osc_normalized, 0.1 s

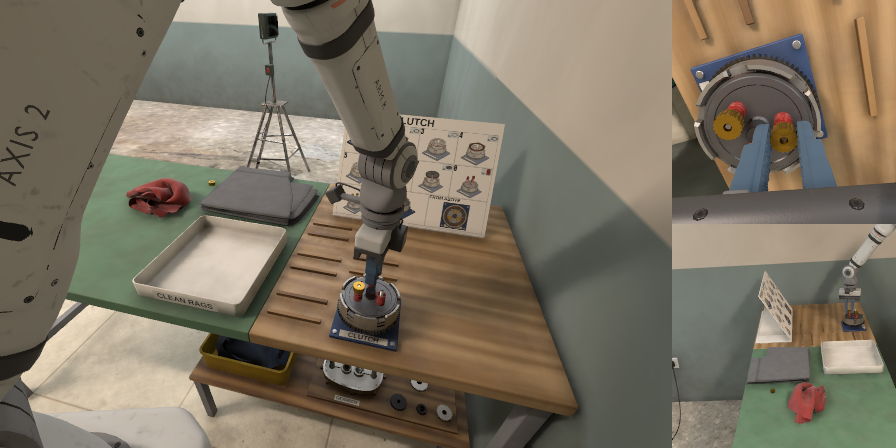R 403 -353 922, 0 -1 -100, 88 -48 0, 20. Base. Camera -28 -242 1333, 82 -7 -57, -7 -100 3

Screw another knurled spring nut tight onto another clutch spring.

[-0.002, 0.001, 0.000, 0.001, -0.009, -0.329, 1.00, 0.000, 0.000, 0.000]
